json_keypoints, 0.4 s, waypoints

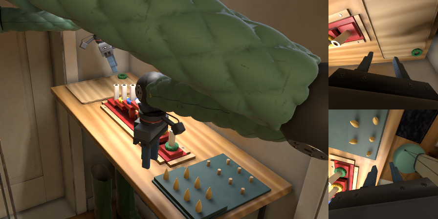R 453 -291 106, -1 0 -100, -97 -23 1, 35. L 835 234 124, 24 -24 -94, 69 72 -1, 56. Base. Camera -169 -800 684, 71 53 -47, 62 -78 5
{"right": {"points": [453.8, -291.4, 225.8, 479.9, -284.9, 105.6, 426.0, -297.4, 106.0]}, "left": {"points": [805.5, 263.4, 236.6, 861.2, 261.5, 123.7, 808.4, 206.7, 124.2]}, "base": [0.0, 0.0, 0.000]}

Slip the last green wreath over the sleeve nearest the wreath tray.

{"right": {"points": [453.6, -292.0, 225.6, 479.7, -285.4, 105.4, 425.9, -297.9, 105.7]}, "left": {"points": [862.0, 310.8, 195.5, 927.1, 327.4, 89.1, 900.9, 256.0, 89.0]}, "base": [0.0, 0.1, 0.000]}
